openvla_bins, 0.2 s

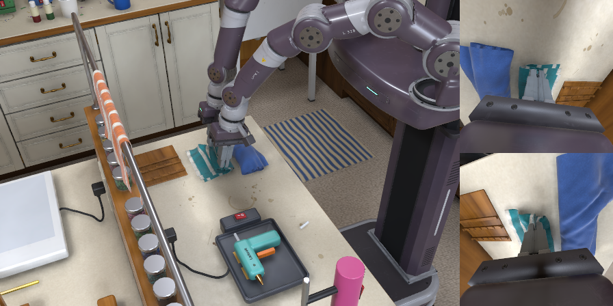R -51 -36 1503, -13 85 52, 92 -9 39, 4. L -19 23 1434, -16 79 58, -91 10 -40, 4. Base. Camera 1780, -4 -76 -64

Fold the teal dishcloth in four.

132 131 133 131 129 127 16 133 131 133 128 130 126 0 128 128 128
